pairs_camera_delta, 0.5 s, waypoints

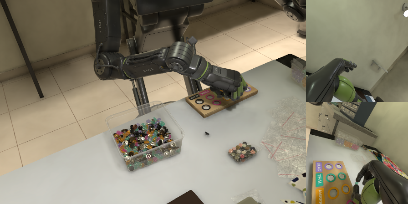R 239 -15 895, 35 67 66, 92 -12 -37, 1, tips 18 34 106, 18 56 108, 6 44 67, -10 42 60, -21 40 54. L 311 -243 599, -78 52 -36, -55 -28 78, 96, tips 15 12 123, 21 -106 124, 4 -106 125, -13 -107 122, -28 -104 102. Camera 602, -9 -78 -62

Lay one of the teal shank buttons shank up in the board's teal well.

R: position x=+15 y=-41 z=+62 rotation rx=+19.7 ry=-13.8 rz=+1.4 grip=-1 thumb thumb_x=+0 thumb_y=+2 thumb_z=-1 index index_x=+0 index_y=-4 index_z=-2 middle middle_x=+0 middle_y=+0 middle_z=+0 ring ring_x=+0 ring_y=+0 ring_z=-1 little little_x=+0 little_y=+0 little_z=+0 | L: position x=+0 y=+1 z=+0
